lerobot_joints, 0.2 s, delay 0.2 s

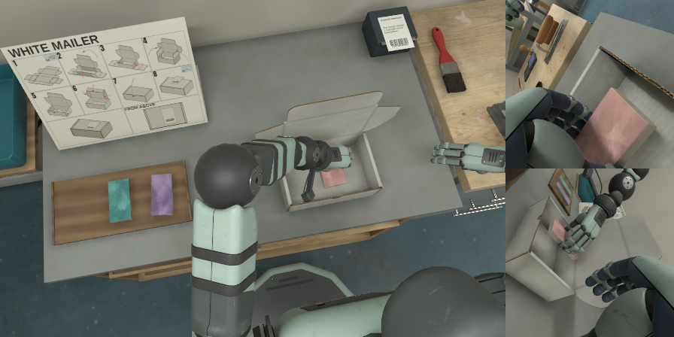R joints 169 42 -52 123 -42 -33 -112, 358 -346 180, 33 16 -93, 35 89 28, 67, tips 12 -1 105, 18 79 105, 3 79 106, -10 80 102. L joints 125 -9 31 102 -11 -4 -69, 428 -101 93, 13 1 -99, 0 100 1, 49, tips 13 -9 105, 17 -70 105, 3 -71 105, -11 -71 102. Torso joints 789. Base. Camera 170 144 1006, 30 -6 -95, -20 -98 -1
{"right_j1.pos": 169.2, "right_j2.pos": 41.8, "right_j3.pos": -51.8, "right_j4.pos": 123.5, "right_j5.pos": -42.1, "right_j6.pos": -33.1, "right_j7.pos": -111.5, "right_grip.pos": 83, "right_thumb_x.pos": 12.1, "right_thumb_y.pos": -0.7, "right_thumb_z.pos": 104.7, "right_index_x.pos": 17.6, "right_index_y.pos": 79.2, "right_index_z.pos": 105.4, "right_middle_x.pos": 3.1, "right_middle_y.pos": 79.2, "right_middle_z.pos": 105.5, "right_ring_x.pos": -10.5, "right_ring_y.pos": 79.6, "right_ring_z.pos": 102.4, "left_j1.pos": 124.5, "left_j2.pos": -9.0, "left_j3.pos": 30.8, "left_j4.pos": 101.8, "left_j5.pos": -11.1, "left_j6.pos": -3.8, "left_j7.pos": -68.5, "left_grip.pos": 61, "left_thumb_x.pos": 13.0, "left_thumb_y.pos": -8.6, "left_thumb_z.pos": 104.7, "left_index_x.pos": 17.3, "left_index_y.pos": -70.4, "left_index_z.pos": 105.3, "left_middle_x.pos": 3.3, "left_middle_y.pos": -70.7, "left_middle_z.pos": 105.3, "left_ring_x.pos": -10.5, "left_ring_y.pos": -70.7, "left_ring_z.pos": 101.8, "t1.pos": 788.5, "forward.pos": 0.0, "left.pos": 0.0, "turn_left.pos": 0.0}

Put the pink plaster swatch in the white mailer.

{"right_j1.pos": 169.1, "right_j2.pos": 41.9, "right_j3.pos": -51.7, "right_j4.pos": 123.4, "right_j5.pos": -42.0, "right_j6.pos": -33.1, "right_j7.pos": -111.4, "right_grip.pos": 83, "right_thumb_x.pos": 12.2, "right_thumb_y.pos": -0.6, "right_thumb_z.pos": 104.7, "right_index_x.pos": 17.6, "right_index_y.pos": 79.4, "right_index_z.pos": 105.3, "right_middle_x.pos": 3.2, "right_middle_y.pos": 79.4, "right_middle_z.pos": 105.5, "right_ring_x.pos": -10.4, "right_ring_y.pos": 79.8, "right_ring_z.pos": 102.4, "left_j1.pos": 122.0, "left_j2.pos": -9.6, "left_j3.pos": 29.7, "left_j4.pos": 100.8, "left_j5.pos": -11.5, "left_j6.pos": -2.5, "left_j7.pos": -69.6, "left_grip.pos": 43, "left_thumb_x.pos": 13.5, "left_thumb_y.pos": -34.0, "left_thumb_z.pos": 100.4, "left_index_x.pos": 17.7, "left_index_y.pos": -55.9, "left_index_z.pos": 104.1, "left_middle_x.pos": 3.5, "left_middle_y.pos": -62.3, "left_middle_z.pos": 104.1, "left_ring_x.pos": -10.6, "left_ring_y.pos": -67.6, "left_ring_z.pos": 102.1, "t1.pos": 788.5, "forward.pos": 0.0, "left.pos": -0.1, "turn_left.pos": 0.0}
